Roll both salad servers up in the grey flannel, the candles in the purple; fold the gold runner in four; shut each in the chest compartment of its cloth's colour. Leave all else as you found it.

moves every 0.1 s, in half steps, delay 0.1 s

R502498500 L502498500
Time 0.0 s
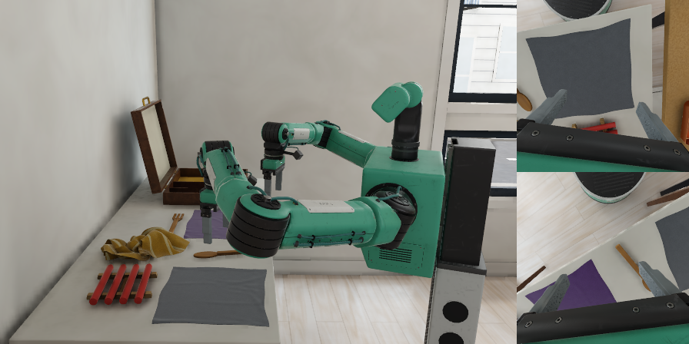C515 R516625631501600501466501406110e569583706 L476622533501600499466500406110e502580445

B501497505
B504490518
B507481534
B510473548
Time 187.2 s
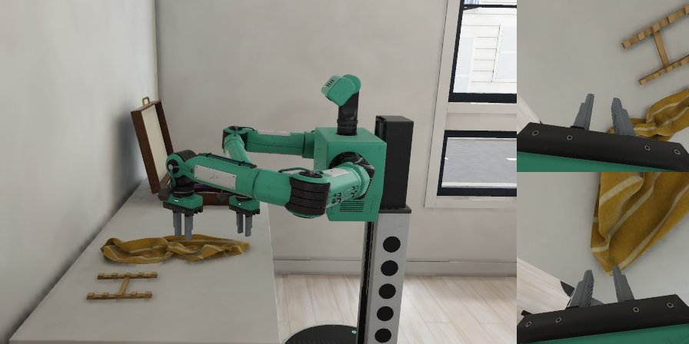C515 R490660625500600500431500573030e479591717 L450634555499600500416500555028e533586513

R441482461500518500500 L538510470500472500500
R435486462500518500500 L538512474500472500500
R431490462500518500500 L539514478500474500500
R434496466500518502500 L540514484500474500500
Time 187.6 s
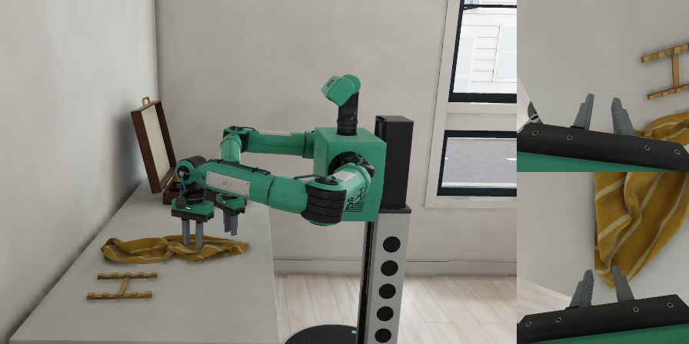C515 R478656616501600500442500582030e480590709 L458637547499600500407499536028e543589508

R437498472500518502500 L541512488500474498500
R440500477498516500500 L541512489502474498500
R440504481498516500500 L541514491502474500500
R447508484500516502500 L540512496500478500500
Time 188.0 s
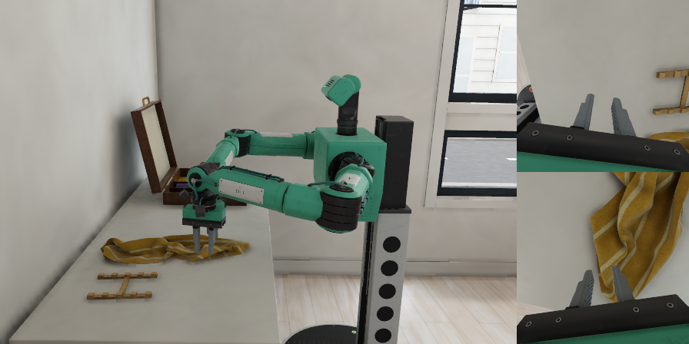C515 R463656609501600500454500589030e481592701 L466641544500600500401500516028e551592505

R453508487500514502500 L536510498500482500500
R464508490498510502500 L528508500500484500500
R473506494498506502500 L520506501500488500500
R486502498 L512502502
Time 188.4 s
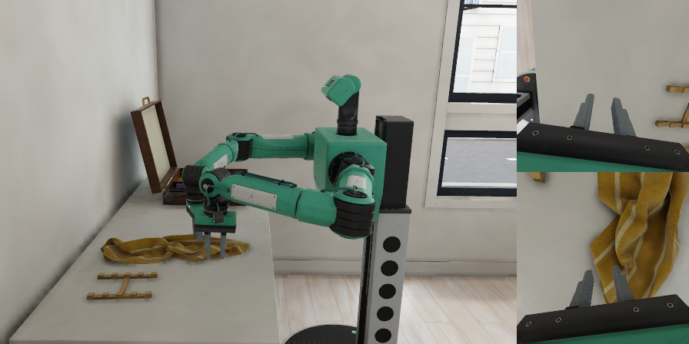C515 R452658605501600500463500593030e483594694 L474644543499600500400499501028e558594503

R498498500500502500500
R502498502
hold
hold
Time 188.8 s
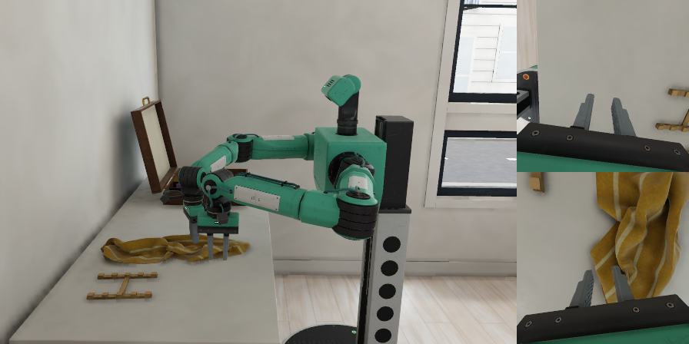C515 R450658605501600500465500594030e484595692 L475644542499600500400499499028e560595503

hold
R500500502500490502500
R496504501500480502500
R494508499498472500500
R494514499498466500500
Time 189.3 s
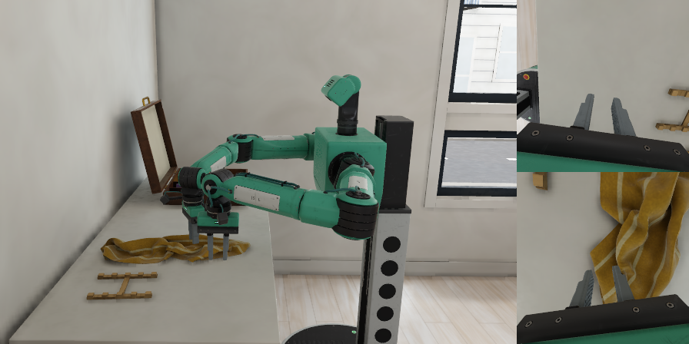C515 R449659604500600501458500591030e484595691 L475644543499600500400499499028e560595503

R494518499500464502500
R494520499500464502500
R494520501498464502500
R494522501498464500500
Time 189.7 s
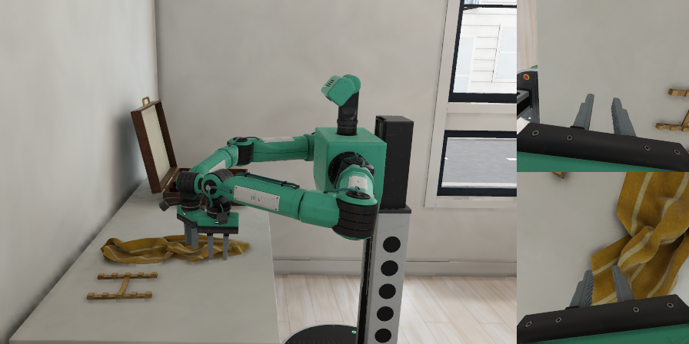C515 R448663604500600500435500576030e485598690 L475644542499600500400499499028e560595503

R496524503500468500500
R500526500500472502500
R500526500498482502500
R500524502498490500500
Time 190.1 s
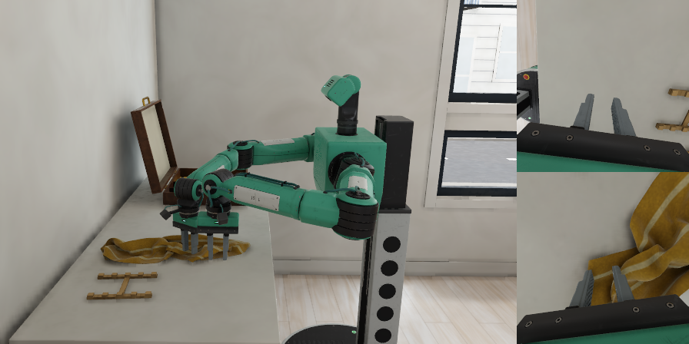C515 R446669603500600500418500558030e485602689 L475644543499600500400499499028e560595503

R501520504500496500500
R500514502500496500500
R502506502
hold
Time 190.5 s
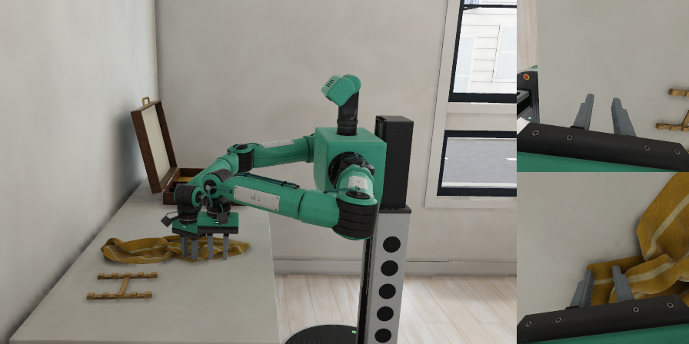C515 R446674603500600500415500553030e485605688 L475644543499600500400499499028e560595503

hold
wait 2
R502500502
R502502502
R502504502
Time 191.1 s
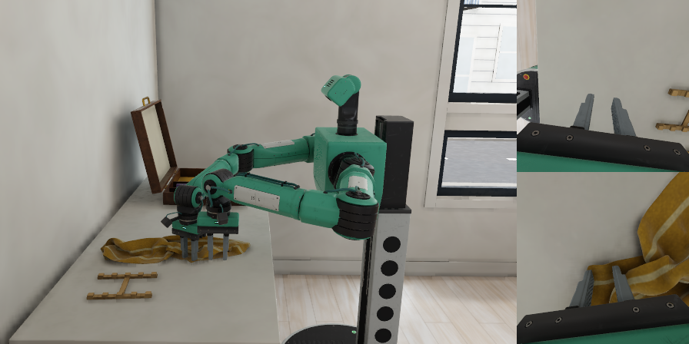C515 R446674603500600500415500553030e485605688 L475644542499600500400499499028e560595503

R500504502
R501504504
hold
hold
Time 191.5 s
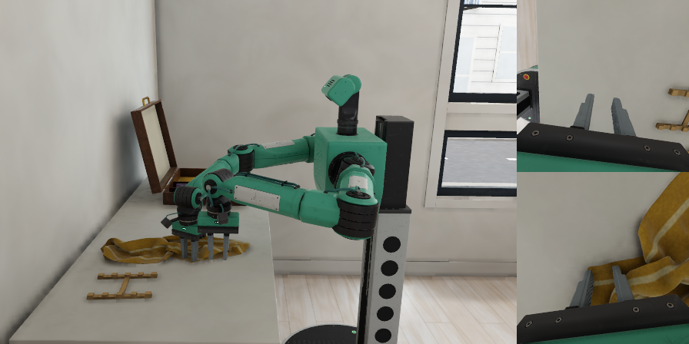C515 R446674603500600500415500553030e486605688 L475644543499600500400499499028e560595503

hold
R501506504500500502493
R501504504
hold
hold
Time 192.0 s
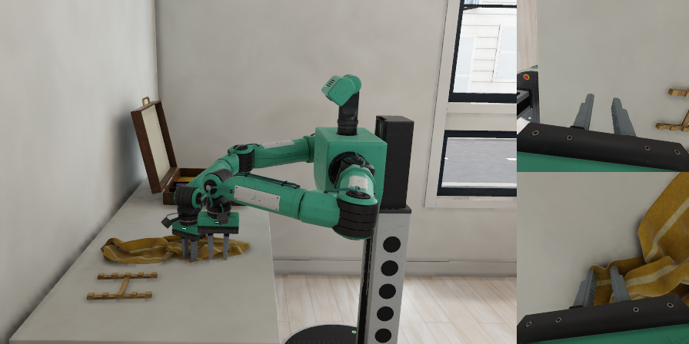C515 R446674603499600499415500552024e485605688 L475644543499600500400499499028e559595503

R501504504500502500495
hold
hold
hold
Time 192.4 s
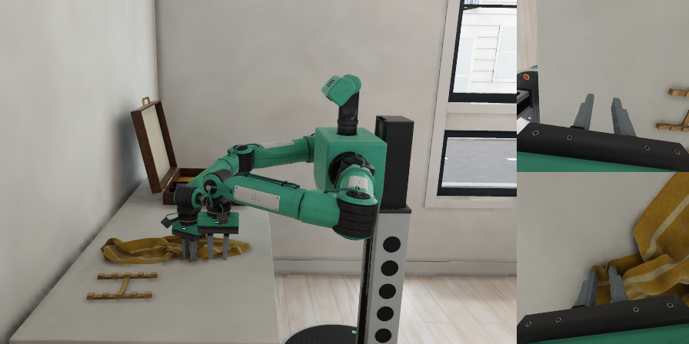C515 R446674603500600499415500553019e485605688 L475644543499600500400499499028e559595503

R499504504502500502495
hold
R501504504500500500500
hold
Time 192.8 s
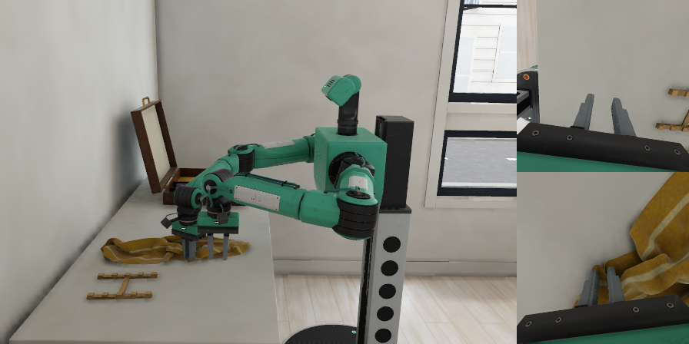C515 R446674603500600500415500553014e486605687 L475644542499600500400499499028e559595503

R501504504500500502495
hold
R499504504
R499504504500500500500
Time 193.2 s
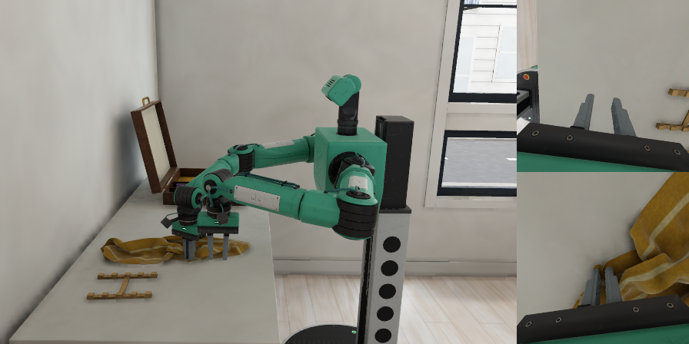C515 R446674603499600500415500553009e486605688 L475644543499600500400499499028e559595503

R501504504500500500495
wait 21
R503506504
hold
R503504504
hold
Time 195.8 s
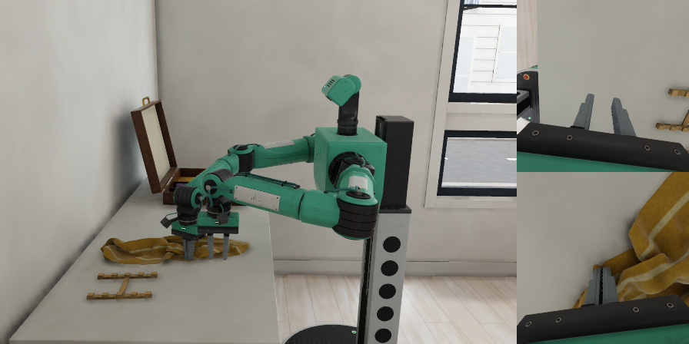C515 R445674603499600500415500553002e486605688 L475644543499600500400499499028e559595503

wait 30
R507488507
R512470512
R518450522
R522436527
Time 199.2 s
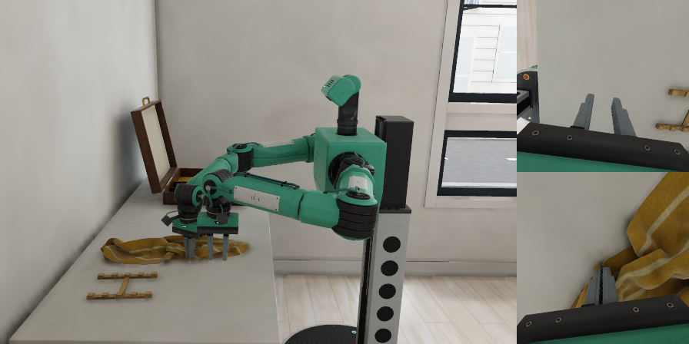C515 R446672605500600500415500553002e485603690 L475644542500600500400500499028e559595503

R525432532
R526432536
R527436540
R529440542
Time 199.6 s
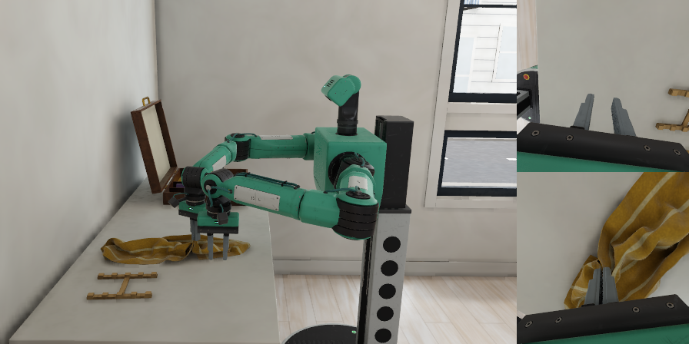C515 R451658611499600500415499553002e481594700 L475644543499600500400499499028e560595503

R532446546
R532452548500498500500
R532462550
R534468551500498498500
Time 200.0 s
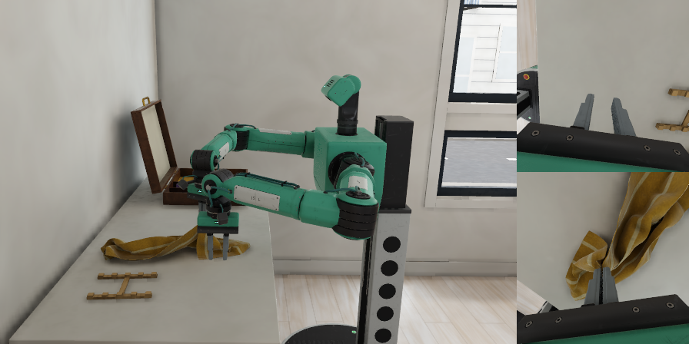C515 R457647621499600500415499553002e479587713 L475644543499600500400499499028e560595503

R537472553500498498500
R537476555502496500500
R542478560502496500500
R542482560500496498500
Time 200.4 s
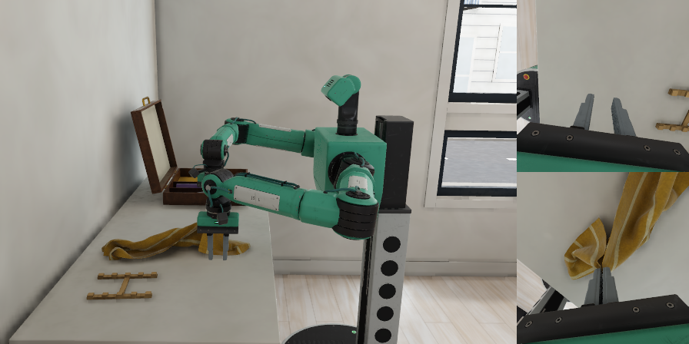C515 R465641632499600500414499551002e479583725 L475644543499600500400499499028e560595503

R539486557
R534490551502498500500
R529494540502498500500
R521496529
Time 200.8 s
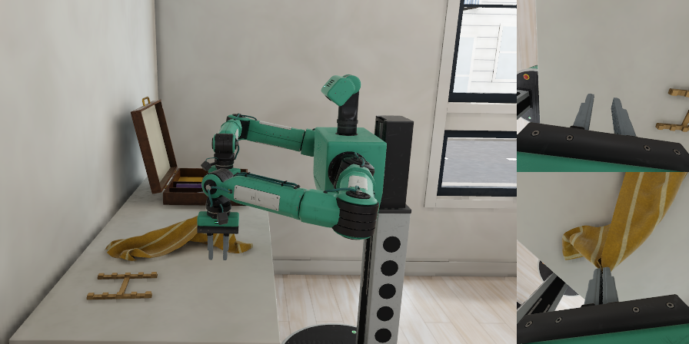C515 R473638644500600500413500549002e480581738 L475644543499600500400499499028e560595503

R513498516
R505498507500498500500
hold
hold
